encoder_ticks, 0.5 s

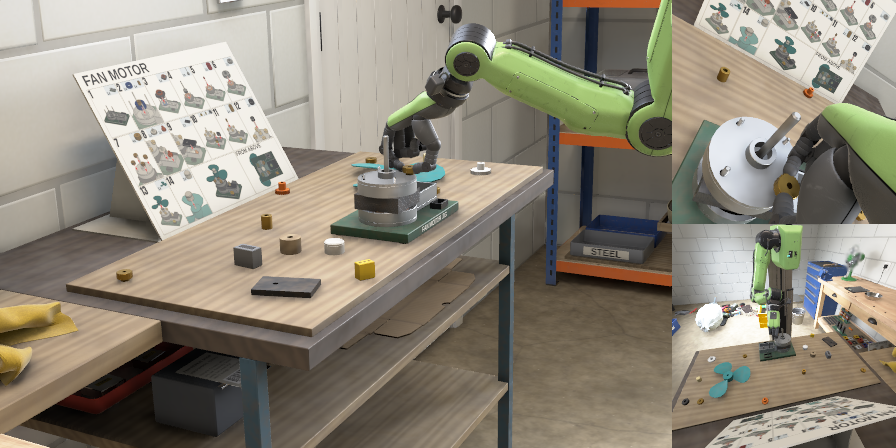R joints 5 19 112 -84 33, 494 -291 98, 1 0 -100, 88 -48 1, 8, tips 16 31 107, 19 63 108, 6 44 70, -10 42 62. Torso joints 790. Base. Camera 187 1241 491, 26 -92 -29, -96 -26 -4
2105,2264,3320,1089,2421,8,16,31,107,19,63,108,6,44,70,-10,42,62,790,0,0,2048

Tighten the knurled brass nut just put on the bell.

2106,2265,3319,1087,2422,12,9,29,106,26,65,107,6,44,70,-10,42,61,790,0,0,2048
